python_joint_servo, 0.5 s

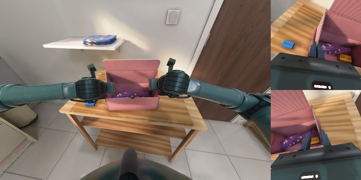R joints 72 41 -68 130 -147 98 77, 490 -133 177, 79 -1 -61, -3 -100 -2, 33. L joints 88 42 -89 127 -144 87 89, 504 126 156, 80 0 -60, 2 -100 3, 2. Torso joints 252. Base. Head -3 39. Camera 115 -4 451, 78 -4 -63, -5 -100 0
right.servo_j([1.262, 0.708, -1.182, 2.275, -2.564, 1.714, 1.342])
right.gripper.move(0.033)
left.servo_j([1.540, 0.737, -1.558, 2.224, -2.519, 1.510, 1.549])
left.gripper.move(0.002)
torso.move(0.252)
base.move(0.000, 0.000, 0.000)
head.move(-0.049, 0.676)

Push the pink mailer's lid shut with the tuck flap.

right.servo_j([1.429, 0.752, -1.004, 2.343, -2.216, 1.725, 1.068])
right.gripper.move(0.040)
left.servo_j([1.541, 0.735, -1.561, 2.218, -2.516, 1.507, 1.540])
left.gripper.move(0.004)
